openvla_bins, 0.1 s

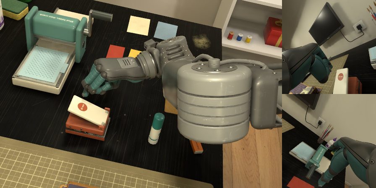R -102 -317 906, -16 70 69, -98 -19 -3, 96, tips 15 -12 123, 21 106 124, 4 106 125, -13 107 122. L -124 -2 825, -67 67 33, 64 29 71, 0, tips 21 -44 80, 17 -48 124, 6 -43 75, -10 -40 66. Camera 1469, 15 -70 -70

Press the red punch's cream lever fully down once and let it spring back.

128 128 128 128 128 128 255 128 128 128 128 128 128 128 128 128 128 128 128 128 129 129 128 128 128 0 128 128 128 128 128 128 128 128 128 128 128 128
